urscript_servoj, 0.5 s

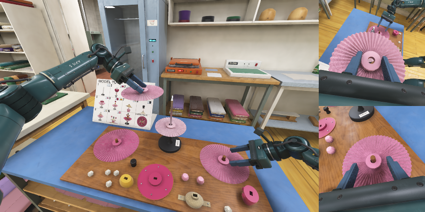R joints 66 44 -78 69 -56 57 -74, 573 -167 64, 13 75 -64, 98 -17 0, 68. L joints 97 49 -78 61 -48 85 -62, 579 253 333, 14 -76 -63, -98 -19 1, 47. Torso joints 392. Base. Camera 116 28 527, 83 27 -49, 30 -95 0
servoj([1.1565, 0.7614, -1.3541, 1.1998, -0.9738, 1.0013, -1.2994]) # right
rq_move(96) # right
servoj([1.6891, 0.8599, -1.3599, 1.0707, -0.8441, 1.4778, -1.0806]) # left
rq_move(147) # left
set_torso([0.392])
set_base([0.000, 0.000, 0.0000])

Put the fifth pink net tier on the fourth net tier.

servoj([1.1439, 0.7328, -1.3579, 1.1806, -0.9813, 0.9836, -1.3039]) # right
servoj([1.6844, 0.7403, -1.3608, 1.0931, -0.8802, 1.3745, -0.9855]) # left
rq_move(169) # left
